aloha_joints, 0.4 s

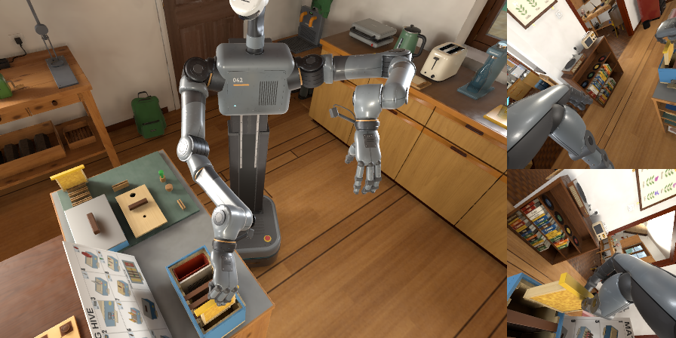R joints 53 14 -31 55 -4 -56 20, 809 -165 245, 28 -42 -86, 95 24 20, 3, tips 17 32 124, 25 59 125, 6 45 64, -14 43 57. L joints 78 93 -60 106 -94 69 -144, 558 252 443, 0 0 -100, -100 0 0, 96, tips 17 13 122, 29 -106 123, 6 -107 125, -18 -107 121. Torso joints 822. Base. Camera 1123 -123 1088, -68 9 -73, 9 100 3
[1.361, 1.621, -1.048, 1.855, -1.636, 1.197, -2.510, 1.00, 0.017, 0.013, 0.122, 0.029, -0.106, 0.123, 0.006, -0.107, 0.125, -0.018, -0.107, 0.121, 0.918, 0.252, -0.546, 0.958, -0.062, -0.982, 0.354, 0.03, 0.017, 0.032, 0.124, 0.025, 0.059, 0.125, 0.006, 0.045, 0.064, -0.014, 0.043, 0.057, 0.822, 0.000, 0.000, 0.000]

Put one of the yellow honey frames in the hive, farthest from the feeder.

[1.362, 1.621, -1.048, 1.856, -1.636, 1.198, -2.510, 1.00, 0.017, 0.013, 0.122, 0.029, -0.106, 0.123, 0.006, -0.107, 0.125, -0.018, -0.107, 0.121, 0.884, 0.225, -0.571, 0.870, -0.142, -0.873, 0.465, 0.00, 0.019, 0.042, 0.122, 0.024, 0.050, 0.122, 0.006, 0.045, 0.064, -0.013, 0.043, 0.057, 0.822, 0.000, 0.000, 0.000]
